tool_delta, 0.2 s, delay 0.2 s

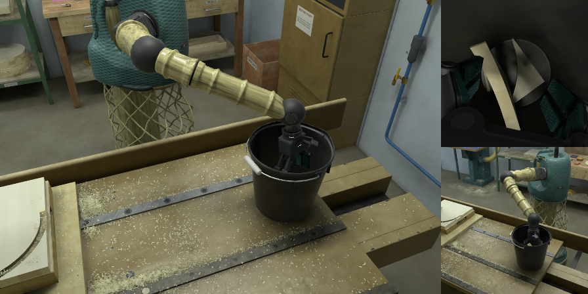R 251 907 986, 13 98 -12, -71 1 -70, 98. Camera 1052, 0 63 78, 100 0 0

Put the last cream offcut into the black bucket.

R517501409499514500500
